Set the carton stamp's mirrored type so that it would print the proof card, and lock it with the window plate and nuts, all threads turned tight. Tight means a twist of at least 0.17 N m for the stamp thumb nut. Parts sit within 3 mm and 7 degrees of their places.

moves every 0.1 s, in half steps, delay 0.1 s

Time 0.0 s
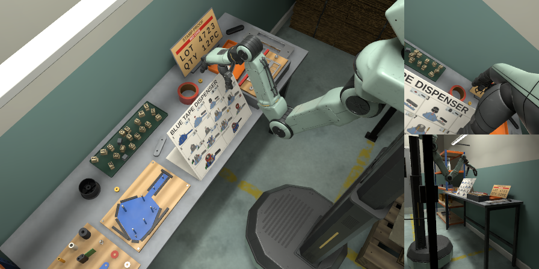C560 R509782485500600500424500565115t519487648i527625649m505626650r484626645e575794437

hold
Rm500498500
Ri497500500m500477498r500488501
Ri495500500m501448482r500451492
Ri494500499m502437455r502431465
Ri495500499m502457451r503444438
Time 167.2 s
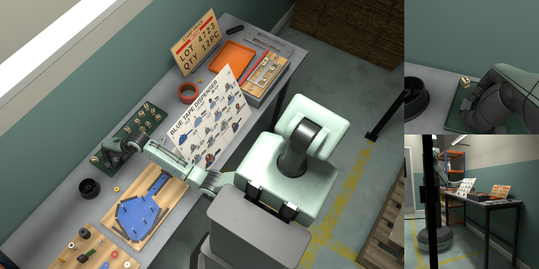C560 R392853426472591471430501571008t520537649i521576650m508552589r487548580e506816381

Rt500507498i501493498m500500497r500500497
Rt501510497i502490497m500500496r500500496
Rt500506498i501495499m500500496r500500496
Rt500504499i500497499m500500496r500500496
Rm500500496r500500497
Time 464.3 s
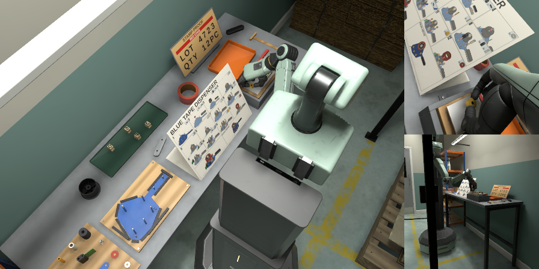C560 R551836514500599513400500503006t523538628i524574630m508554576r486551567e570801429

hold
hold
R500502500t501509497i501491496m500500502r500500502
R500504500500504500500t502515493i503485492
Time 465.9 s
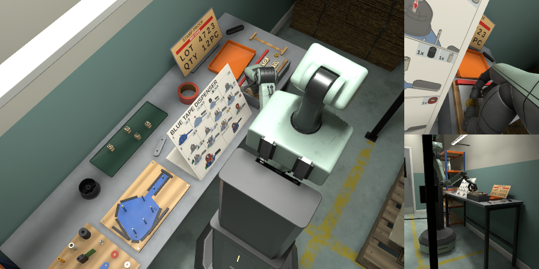C560 R552836513512599503476500597007t522538629i526573631m508554576r486551568e561813404

R500504500498446504500t501499500i499501500
R500502502497432506500t500497499i499503499
R498500502495426506500i500503499
R498500502493422505500t500498500
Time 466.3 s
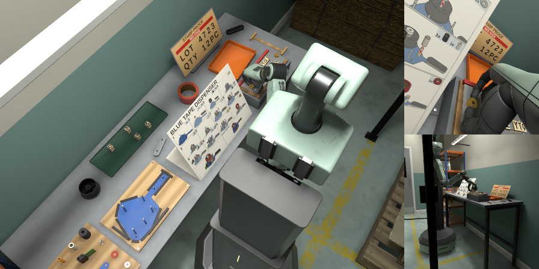C560 R552837513507600505438500579011t523536628i525576630m508554576r486551568e565812409

R500500502493418505500i499501500m500499505r500498505
R500500502491416505500t499501501i498499501m499499513r500497512
R498498502491422505500t499502500
R498498502492438503500t500505499i500496499m500500506r500500505
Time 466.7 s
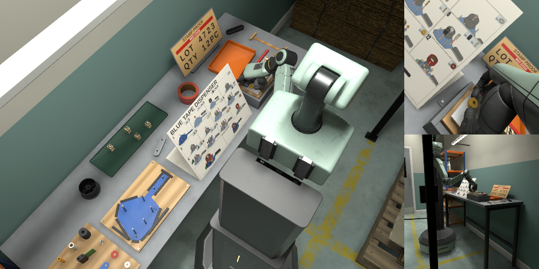C560 R551837513501600503404501528011t523535629i524577631m508552586r486548576e570804424

R498498500496484502500t499500500i500499500m500500502r500500502
R500498500498534500500t500500499i500498499
R502498498500564500500t500505498i501494498m500500498r500500498
R502500498500578500500t501511495i502489495m500500496r500500496
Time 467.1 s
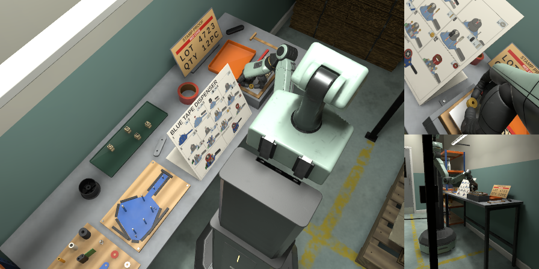C560 R551837514500600500402500522009t522536628i524575630m508552589r486548580e571801429

R502500498500582500500t501511496
R502500498500582500500t501509497i501491496m500500496r500500497
R502500498502578500500t501508498i501493497m500500496r500500497
R502500498502574500500t501506498i501494498
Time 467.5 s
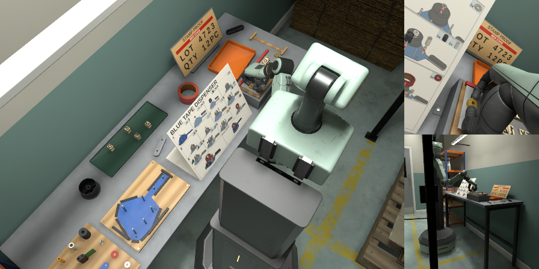C560 R552837513500600499438500579005t522539628i524573630m508553584r486548575e567809415

R500500498500564500500t500502499i500498499m500500501r500500501
R500500498500548498500t500500499i500500499m500500503r500500502
R500500500500512498500t500499500
R500500502500472498500t500499500i500501500
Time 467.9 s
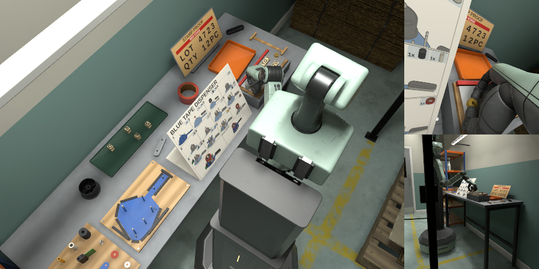C560 R552837513500600500474500597006t522538628i524574630m508552584r486548575e563813406

R500500502500446500500t500498501i500501500
R500500502500432500500t500498500i500502500
R500500502500424500500
R498500502500420502500
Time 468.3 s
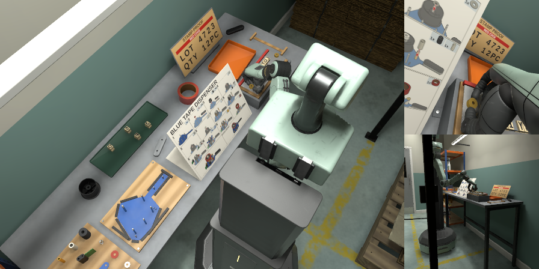C560 R552837513501600500437500577010t522536628i524576630m508553585r486548576e566811411

R498500502500418502500m500500501r500500501
R498500500498418500500t500501501i499500501m500500504r500500504
R498498500498426500500t500501500m500500504
R498498500498440502500t501506498i501495498m500500501r500500501
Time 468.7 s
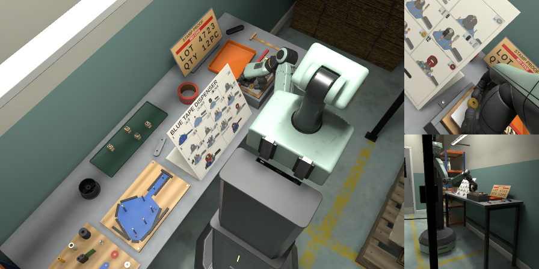C560 R551837513501600500404500527010t522536629i523577630m508552588r486548578e570803426

R498498500500486502500t500502500i500497500m500500501r500500501
R500498500500534500500t500503499i500497499m500500499r501500500
R502498498500564500500t500507497i501494497m500500497r500501497
R502500498500578500500t501510495i502491495m500500496r500500496
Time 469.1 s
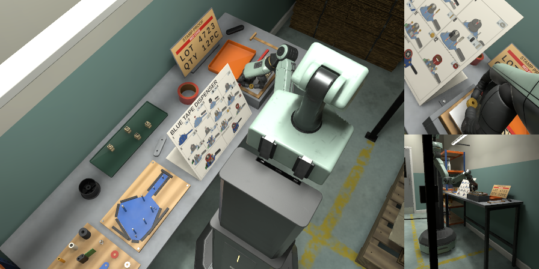C560 R551837513500600500404500528007t522537628i524574630m508552588r487548579e571801429

R502500498500582500500t501508497i501493497m500500496
R502500498500582500500i501493497m500500496r500500497
R502500498500578500500i501493498m500500496r500500497
R502500498500574498500t501505498i501495498
